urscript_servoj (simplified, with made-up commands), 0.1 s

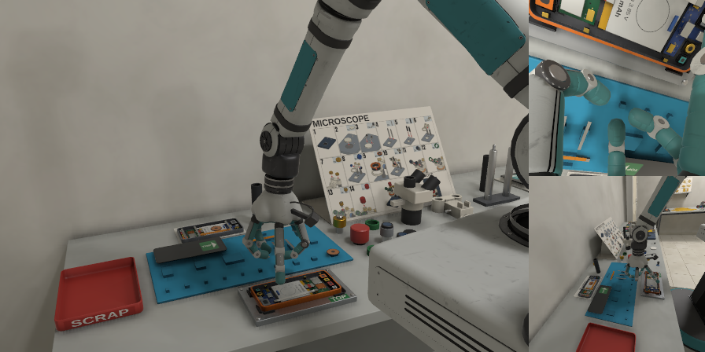R joints -13 38 111 11 29 -46, 546 137 50, 2 10 -99, 65 75 9, 26, tips 0 -24 133, 110 -36 132, 12 16 133, -12 16 133, -113 -37 129. Torso joints 663. Base. Camera -198 530 501, 85 -43 -31, -46 -88 -4
servoj([-0.2266, 0.6567, 1.9337, 0.1958, 0.5126, -0.8043])
rq_move(213)
set_thumb([0.000, -0.024, 0.133])
set_index([0.110, -0.036, 0.132])
set_middle([0.012, 0.016, 0.133])
set_ring([-0.012, 0.016, 0.133])
set_little([-0.113, -0.037, 0.129])
set_torso([0.663])
set_base([0.000, 0.000, 0.0000])

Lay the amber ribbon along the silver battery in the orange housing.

servoj([-0.1960, 0.6998, 1.8463, 0.1431, 0.5604, -0.6199])
rq_move(224)
set_thumb([0.000, -0.018, 0.133])
set_index([0.113, -0.037, 0.129])
set_middle([0.010, 0.014, 0.133])
set_ring([-0.011, 0.014, 0.133])
set_base([0.000, 0.000, -0.0001])
